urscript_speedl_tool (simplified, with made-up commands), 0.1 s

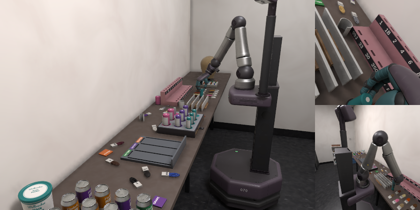R 340 564 1977, 0 100 0, -98 0 -19, 18, tips 15 31 124, 24 64 125, 7 63 125, -10 40 61, -21 39 55. Base. Camera 642, -1 33 94, 100 3 0

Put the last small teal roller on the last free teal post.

speedl(in_tool([0.114, 0.112, -0.149, -0.01, 0.07, -0.53]), a=5)
rq_move(248)
set_thumb([0.000, 0.000, 0.000])
set_index([0.000, 0.000, 0.000])
set_middle([0.000, 0.000, 0.000])
set_ring([0.000, 0.000, 0.000])
set_little([0.000, 0.000, 0.000])
set_base([0.000, 0.000, 0.00])
